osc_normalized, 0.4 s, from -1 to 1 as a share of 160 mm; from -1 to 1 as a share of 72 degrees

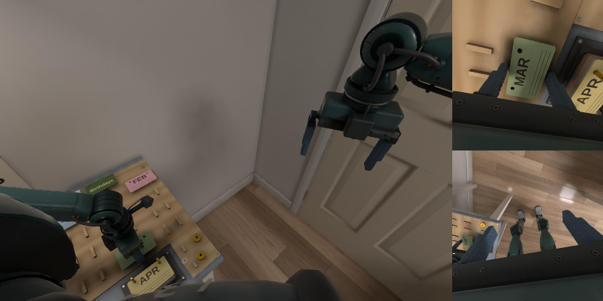R 463 -74 336, 0 0 -100, 0 -100 0, 110. L 249 356 20, 0 0 -100, -49 -87 0, 65. Base. Head 20 43. Camera 107 29 628, 69 25 -68, 34 -94 0

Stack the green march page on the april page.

[0.000, 0.000, 0.000, 0.000, 0.000, 0.000, -1.00, 0.000, 0.000, 0.000, 0.000, 0.000, 0.000, 0.08, 0.000, 0.000, 0.000, 0.000, 0.000]
